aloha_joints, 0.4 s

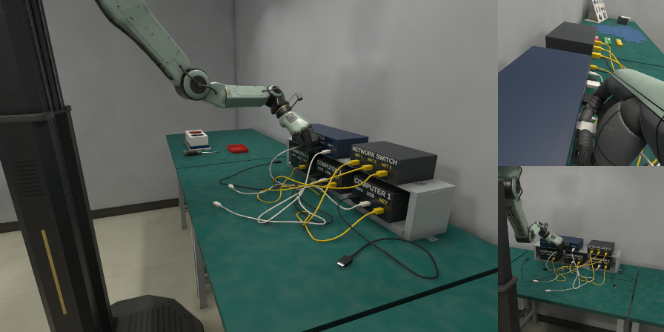R joints -16 33 54 -47 -81 126, 757 19 948, 47 -8 -88, -11 -99 4, 0, tips 17 44 127, 24 71 130, 8 53 76, -14 51 68. Torso joints 794. Base. Camera 207 -922 1211, 28 91 -30, 95 -30 -2
[-0.277, 0.578, 0.940, -0.820, -1.422, 2.206, 0.00, 0.017, 0.044, 0.127, 0.024, 0.071, 0.130, 0.008, 0.053, 0.076, -0.014, 0.051, 0.068, 0.794, 0.000, 0.000, 0.000]

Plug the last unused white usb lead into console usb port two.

[-0.277, 0.618, 0.870, -0.826, -1.400, 2.233, 0.00, 0.026, 0.068, 0.113, 0.030, 0.046, 0.114, 0.008, 0.054, 0.076, -0.014, 0.051, 0.068, 0.794, 0.000, 0.000, 0.000]
